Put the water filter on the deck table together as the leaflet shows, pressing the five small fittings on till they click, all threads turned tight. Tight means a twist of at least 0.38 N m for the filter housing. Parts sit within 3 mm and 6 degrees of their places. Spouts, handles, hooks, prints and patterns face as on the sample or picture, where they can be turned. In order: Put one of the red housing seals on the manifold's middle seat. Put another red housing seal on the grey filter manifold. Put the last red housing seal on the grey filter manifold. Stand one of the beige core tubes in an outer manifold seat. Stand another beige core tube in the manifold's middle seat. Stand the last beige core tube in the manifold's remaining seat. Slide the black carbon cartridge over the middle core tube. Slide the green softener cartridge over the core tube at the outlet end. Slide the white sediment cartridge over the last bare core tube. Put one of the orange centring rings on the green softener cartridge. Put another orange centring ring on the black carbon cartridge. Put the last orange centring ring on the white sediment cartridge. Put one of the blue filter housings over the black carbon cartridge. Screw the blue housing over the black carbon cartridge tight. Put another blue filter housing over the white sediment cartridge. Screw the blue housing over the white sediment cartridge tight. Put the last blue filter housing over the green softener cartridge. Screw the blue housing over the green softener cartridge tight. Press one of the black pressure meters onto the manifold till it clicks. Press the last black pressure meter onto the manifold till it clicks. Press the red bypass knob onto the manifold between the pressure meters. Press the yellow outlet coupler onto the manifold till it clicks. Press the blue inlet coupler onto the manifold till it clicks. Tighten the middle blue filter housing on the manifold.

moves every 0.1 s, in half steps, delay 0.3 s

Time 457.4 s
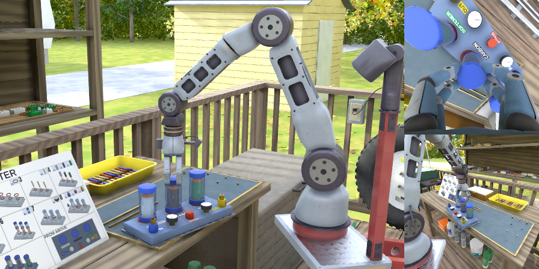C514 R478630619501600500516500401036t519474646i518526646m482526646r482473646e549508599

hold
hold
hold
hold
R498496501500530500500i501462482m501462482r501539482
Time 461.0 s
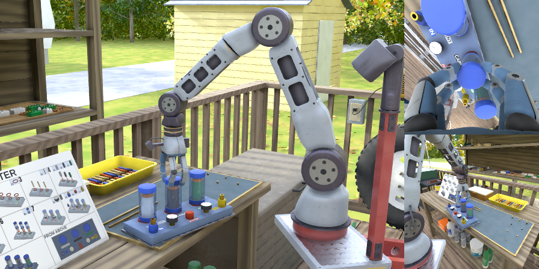C514 R478630620500600500456500590036t519474646i518526646m482526646r482473646e549508599

R500496500500512500500i502466486m502466485r502534486
R500496500500512500500i502466486m502466485r502534486
R500496500500510500500i502466485m502466485r502534485
R500496500500512500500i502466485m502466485r502534485
R500496500500512500500i502466485m502466485r502534485
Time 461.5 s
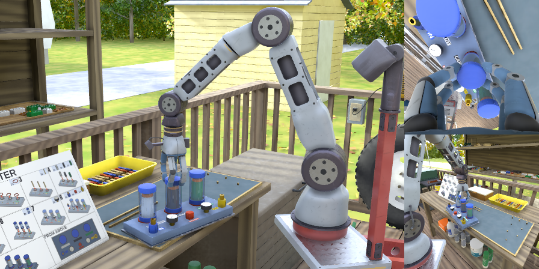C514 R478630620500600500463500593036t519474646i518526646m482526646r482474646e549508599

R500496500500512500500i502466485m502466485r502534485
R500496500500510500500i502466485m502466485r502534485
R500496500500512500500i502467486m502466485r502534486
R500500500500500500500i502467486m502465485r502534486
Ri502467486m502465485r502534486
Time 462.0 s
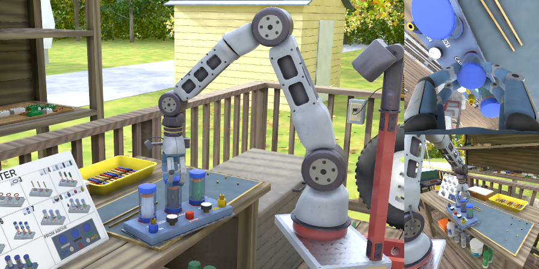C514 R478630620500600500470500595036t518474646i518526646m482526646r482474646e549508599

Ri502467486m502465485r502534486
Ri502466485m502466485r502534485
Ri502466486m502466485r502534486
Ri502467486m502466485r502534486
Ri502467486m502466485r502534486
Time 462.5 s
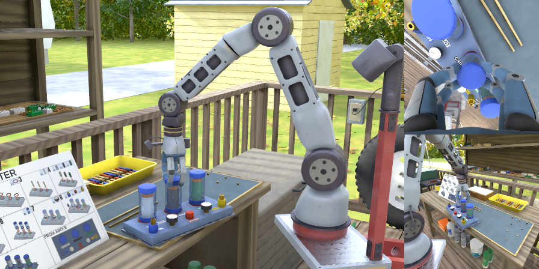C514 R478630620500600500469500595036t519474646i518526646m482526646r482474646e549508599

Rt500518494i501474490m501473490r501526490
R500500500500500500500t500506499i501491498m501490498r501509498
Rt500499500i500500501m500500501r500500501
R500500500500500500500i500501500m500501500r500499500
R500500500500500500500
R500502500500498500500t500500499i500500499m500500499r500500499
R500500500500498500500t500498500i500502500m500502500r500498500
R500500500t500493500i500508500m500507500r500493500
Rt500488501i500513500m500513500r500488500
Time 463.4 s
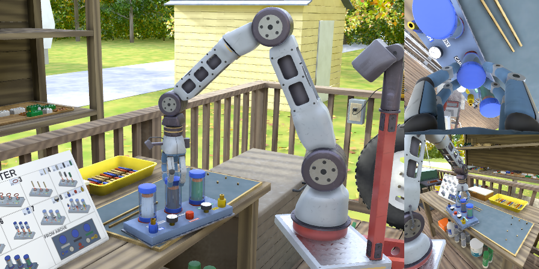C514 R478630620500600500468500595041t519471646i518528646m482528647r482471647e549508599

Rt500488501i500513500m500513500r500488500
Rt500494500i500507500m500507500r500493500
hold
hold
hold
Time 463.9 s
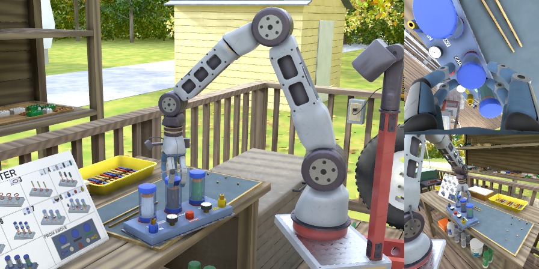C514 R478630620500600500467500594062t519461647i518539646m482539647r482461646e549508599

R500502500
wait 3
R502478499500496500500t500499500i500501500m500501500r500499500
R504458499500488500500t500498500i500502500m500502500r500498500
R507456496500466500500
R510470495500444500500
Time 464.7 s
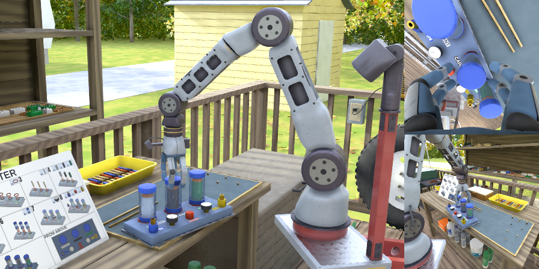C514 R478631620500600500467500594066t519459646i518541646m482541647r482459646e549508599

R515480492500430500500
R515488492500426500500
R515492492500426500500
R514492494500426500500
R515492492501426498500
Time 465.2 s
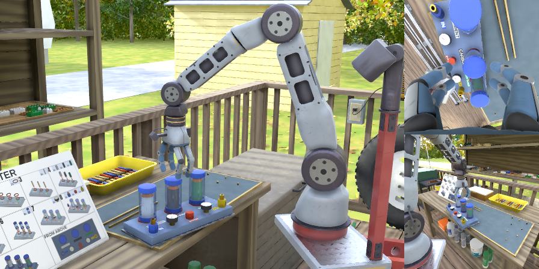C514 R480622619500600500440500580069t519457646i518543646m482543646r482457646e556505597

R515492492501424498500
R515492492500424500500
R515492492500426500500
R515492492500426500500
R515492492500426500500
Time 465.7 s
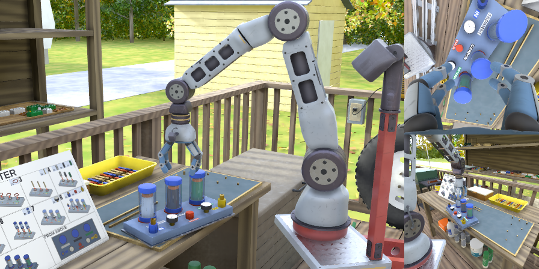C514 R484620616500600500402500517070t519457646i518543646m482543646r482457646e560504596

R515490492500424500500
R515492492500426500500
R512492493500432500500
R512494495500442500500
R507496496500458500500
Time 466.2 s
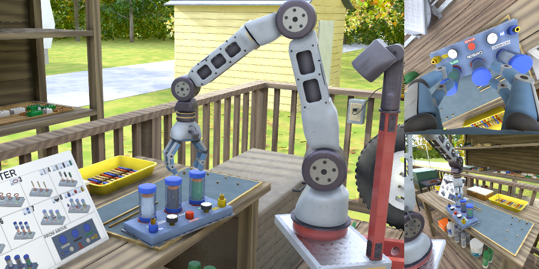C514 R488618614500600500410500457070t519457646i518543646m482543646r482457646e565503594

R505498497500474500500
R502498499500486500500
R502498499500494500500
hold
hold
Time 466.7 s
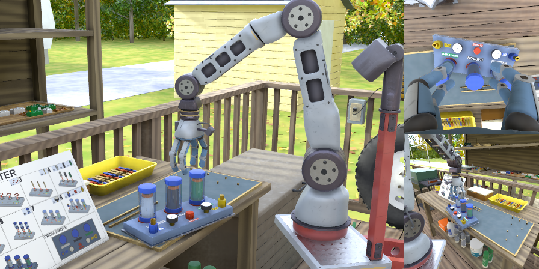C514 R491616613500600500443500418070t519457646i518543646m482543646r482457646e568502593

hold
hold
hold
hold
hold
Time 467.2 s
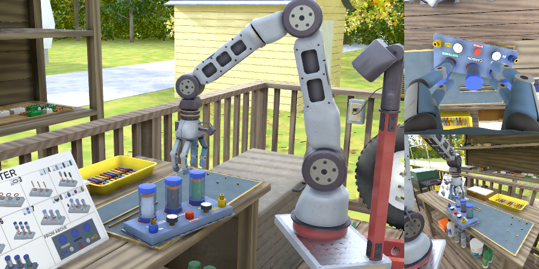C514 R491616613500600500446500416070t519457646i518543646m482543646r482457646e569502593

hold
hold
hold
hold
hold
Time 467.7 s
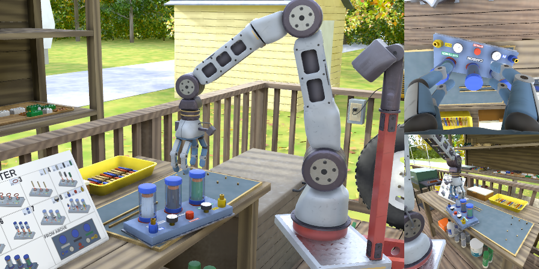C514 R491616613500600500446500416070t519457646i518543646m482543646r482457646e569502593

done
